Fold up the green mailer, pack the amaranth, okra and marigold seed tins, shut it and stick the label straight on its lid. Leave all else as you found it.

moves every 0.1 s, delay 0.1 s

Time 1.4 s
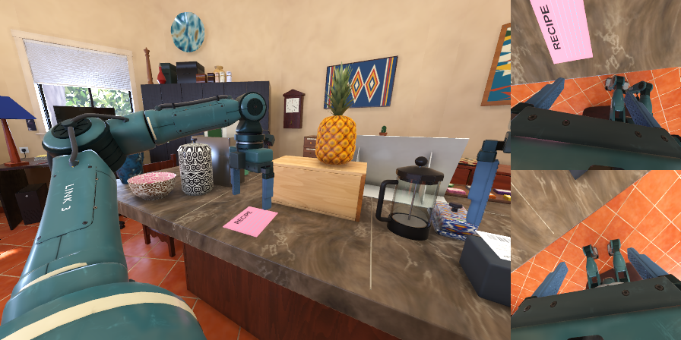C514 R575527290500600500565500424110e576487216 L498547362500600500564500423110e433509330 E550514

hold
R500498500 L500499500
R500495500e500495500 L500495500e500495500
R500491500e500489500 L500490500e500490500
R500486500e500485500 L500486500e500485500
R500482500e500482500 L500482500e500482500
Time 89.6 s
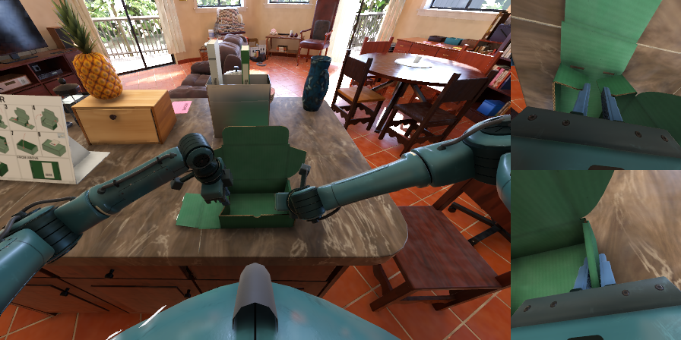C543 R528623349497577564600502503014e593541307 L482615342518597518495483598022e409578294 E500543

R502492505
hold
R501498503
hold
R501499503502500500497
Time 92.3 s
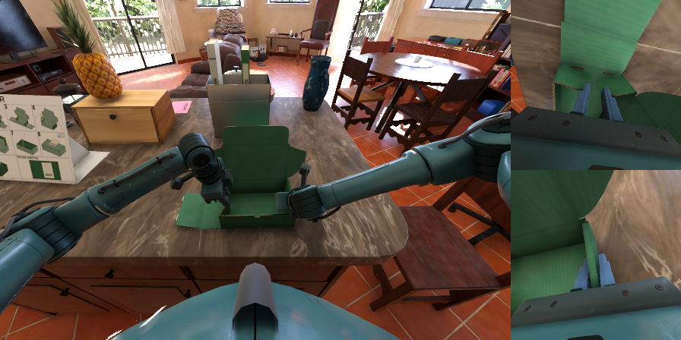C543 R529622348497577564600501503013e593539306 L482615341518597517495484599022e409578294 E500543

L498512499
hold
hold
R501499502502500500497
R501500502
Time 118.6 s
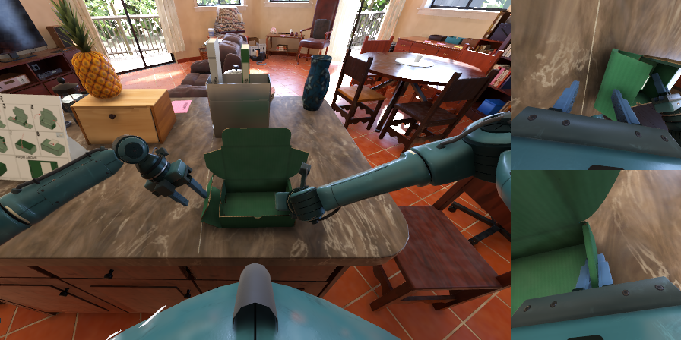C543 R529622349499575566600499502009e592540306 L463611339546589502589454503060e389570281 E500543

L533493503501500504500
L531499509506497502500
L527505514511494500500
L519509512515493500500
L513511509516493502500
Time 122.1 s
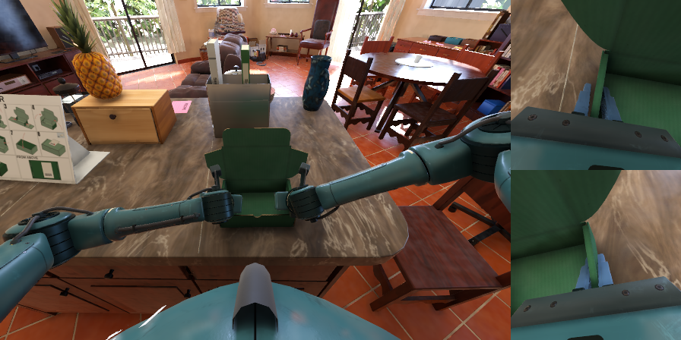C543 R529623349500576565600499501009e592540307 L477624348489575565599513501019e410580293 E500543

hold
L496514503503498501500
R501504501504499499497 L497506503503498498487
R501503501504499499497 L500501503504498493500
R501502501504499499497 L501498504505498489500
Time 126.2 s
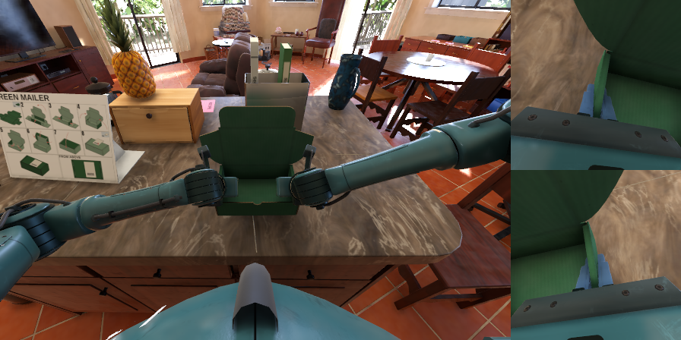C543 R529607349499573568600499502009e595531304 L478608348499575567600500501009e406575293 E500543

B499532500
B499534500
B499535500
B499535500
B499536499
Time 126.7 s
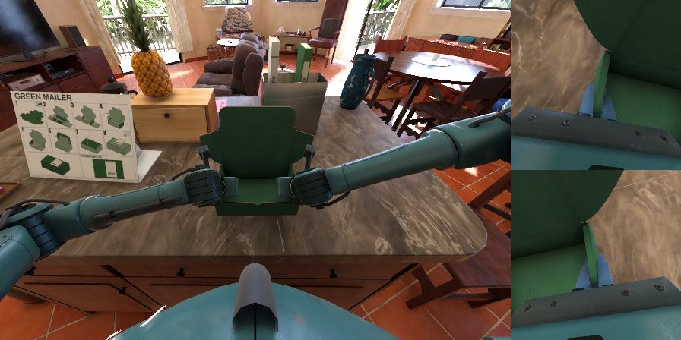C543 R529607349499573568600499502009e597531304 L478608348499575567600500501009e408575293 E500543

B499537499
B499537500
B499538500
B499538500
B499539499
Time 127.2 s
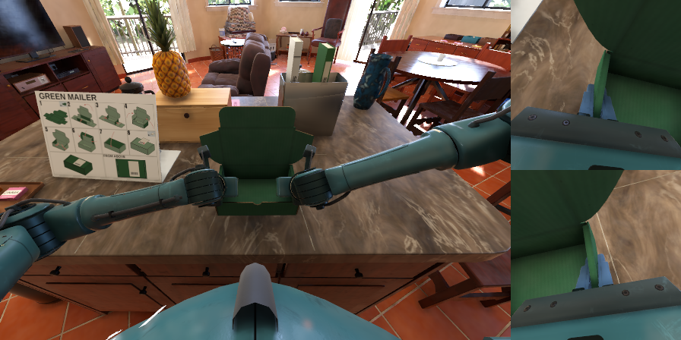C543 R529607349499573568600499502009e595531304 L478608348499575567600500501009e405575293 E500543

B499539499
B499539500
B499540500
B499540500
B499540499
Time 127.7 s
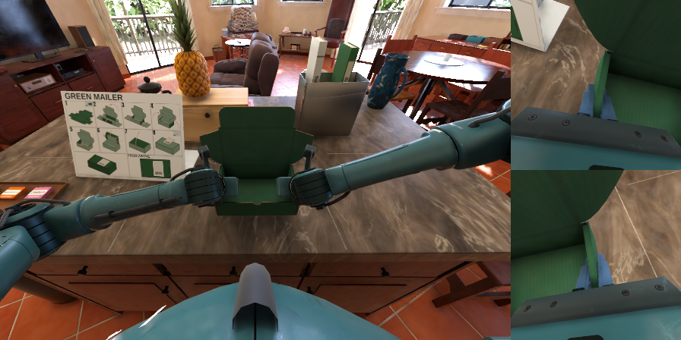C543 R529607349499573568600499502009e595531304 L478608348499575567600500501009e405575293 E500543

B499540499
B499540500
B499540500
B499540500
B499539500
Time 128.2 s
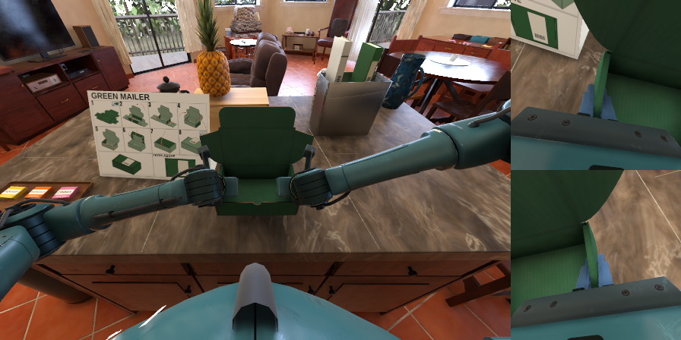C543 R529607349499573568600499502009e597531304 L478608348499575567600500501009e408575293 E500543

B499539500
B499539499
B499538499
B499538500
B499538500
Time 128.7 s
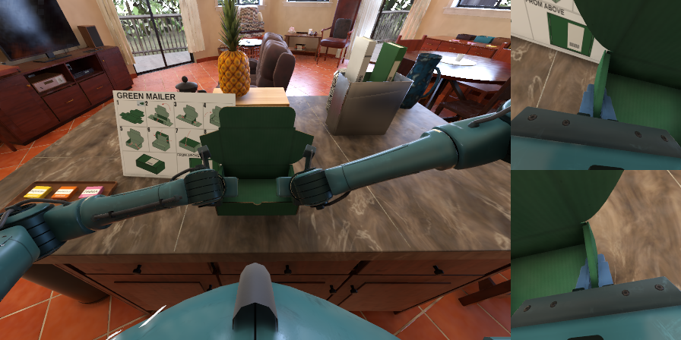C543 R529607349499573568600499502009e595531304 L478608348499575567600500501009e405575293 E500543

B499537499
B499536499
B499535500
B499534500
B500533500
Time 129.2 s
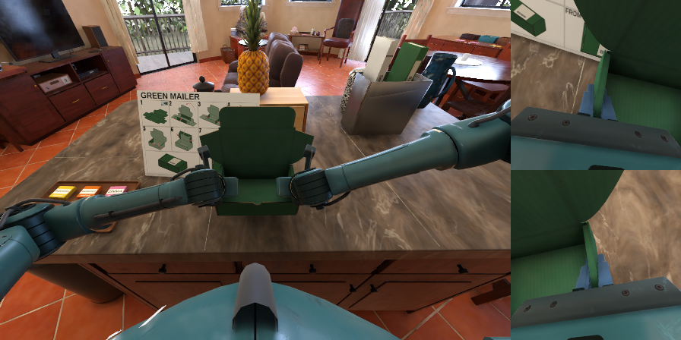C543 R529607349499573568600499502009e595531304 L478608348499575567600500501009e406575293 E500543

B500533500
B499532500
B499531499
B499530499
B499529500
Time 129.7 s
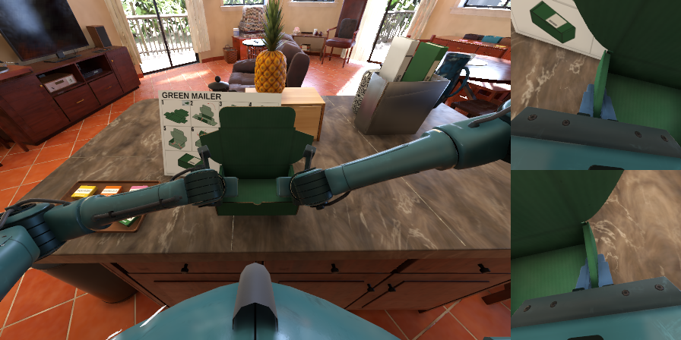C543 R529607349499573568600499502009e595531304 L478608348499575567600500501009e405575293 E500543

B499527500
B500526500
B500525500
B499524500
B499522500
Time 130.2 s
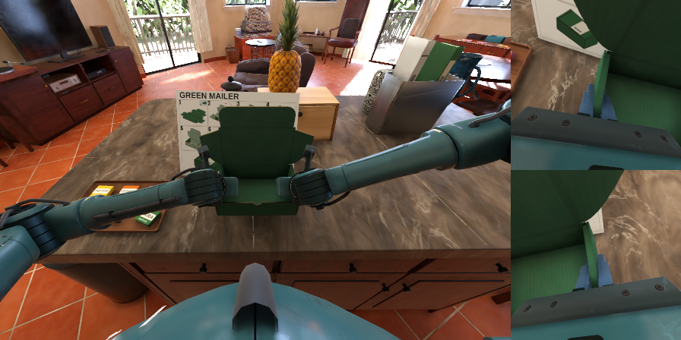C543 R529607349499573568600499502009e595531304 L478608348499575567600500501009e406575293 E500543

B499521500
B500519499
B500518499
B500517500
B499515500
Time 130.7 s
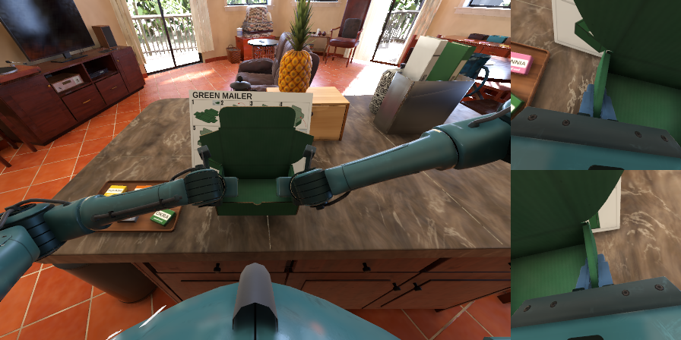C543 R529607349499573568600499502009e595531304 L478608348499575567600500501009e405575293 E500543

B499513500
B500512500
B500511500
B500509500
B500507500
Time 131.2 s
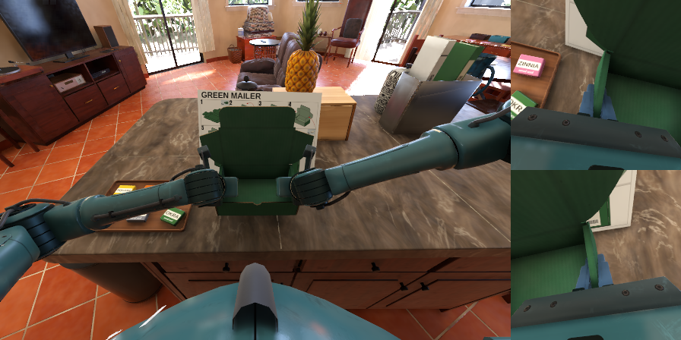C543 R529607349499573568600499502009e595531304 L478608348499575567600500501009e406575293 E500543

B500505500
B500504500
B500503500
hold
hold
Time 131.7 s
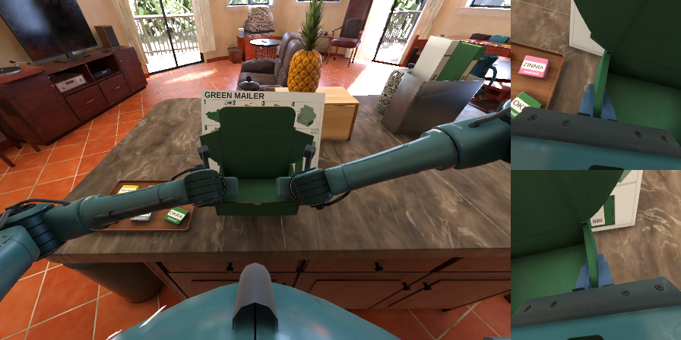C543 R529607349499573568600499502009e595531304 L478608348499575567600500501009e406575293 E500543

hold
R500513500500500500500 L500513500500500500500
R500526500 L500526500
R500528500 L500529500
R500523500 L500524500
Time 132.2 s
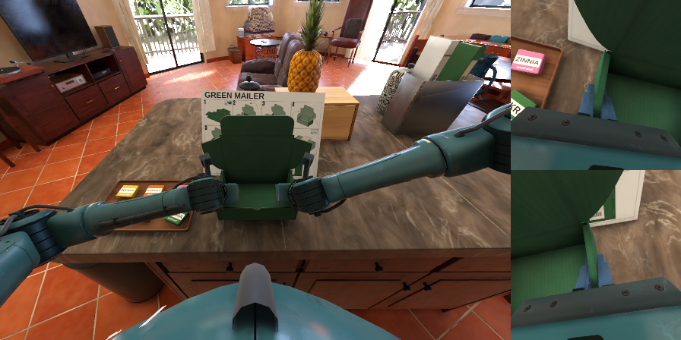C543 R529615349499573568600500501009e594535305 L478615348499575567600500501009e405577291 E500543

R500520499 L499520499
R500516499 L499516500
R501509500 L500509500
R501505500
hold
